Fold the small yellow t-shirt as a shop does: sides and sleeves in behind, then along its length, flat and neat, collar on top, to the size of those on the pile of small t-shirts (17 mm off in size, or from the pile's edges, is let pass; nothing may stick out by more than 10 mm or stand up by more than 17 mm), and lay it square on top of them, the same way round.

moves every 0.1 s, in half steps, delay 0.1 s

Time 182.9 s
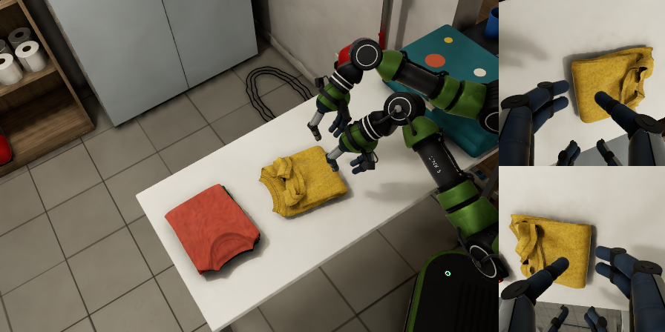C554 R522759454485598484587521546033t500475646i512525647m488524646e623731441 L531759426478597504403479488032t500525645i512476646m488476646e597732351

R498542497502496496500m500504500 L499542498500494496500
R494542497504496495500 L496542498501492495500
R494540497506496494500 L495540499502490492500
R491536496508494493500 L495538499501488490500
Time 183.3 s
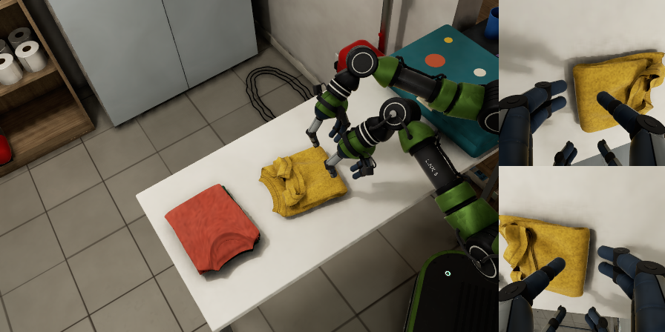C554 R521766454488598486586518548041t500470646i512528647m488529647e623731441 L530766426481598503403482484038t500528645i512473646m488473646e596732351

R491534496507494492500 L496534500501486490500
R491532496507494492500 L496530500501486490500
R493530495507494492500 L495528499501488490500
R494526497508494493500 L496528498501490490500
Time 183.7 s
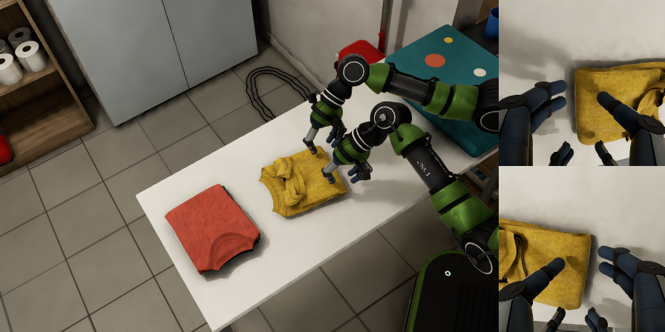C554 R519772454493599489585512551042t500470646i512528647m488529647e620730441 L529772426487599503404488476038t500528645i512473646m488473646e595732353

R495524496506496494500 L497526499500492493500
R496522498 L499522498500494496500
R499520498 L500520500
R500518500 L502518499
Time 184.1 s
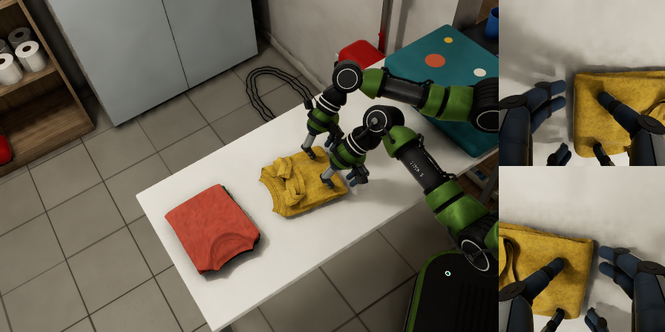C554 R518776453497600492584507553042t500470646i512528647m488529647e617730441 L529776426491600502404492472038t500528645i512473646m488473646e593731354

R502514499 L502516499
R502512499 L501512497
R501510497 L501510497
R501508497 L501508497
